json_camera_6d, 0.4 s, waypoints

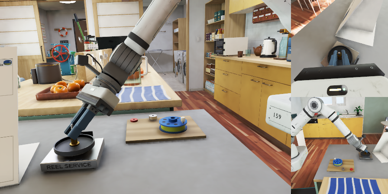R -169 81 485, -53 80 -28, -64 -16 75, 13. Base. Camera 255, -5 -97 -24
{"arm": {"position": [-0.169, 0.081, 0.485], "rotation": [-0.559, -0.577, -0.595, -0.638, -0.159, 0.753], "gripper": 0.013}, "base": [0.000, 0.000, 0.000]}

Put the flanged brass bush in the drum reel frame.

{"arm": {"position": [-0.169, 0.084, 0.485], "rotation": [-0.559, -0.577, -0.595, -0.638, -0.159, 0.754], "gripper": 0.027}, "base": [0.000, 0.000, 0.000]}
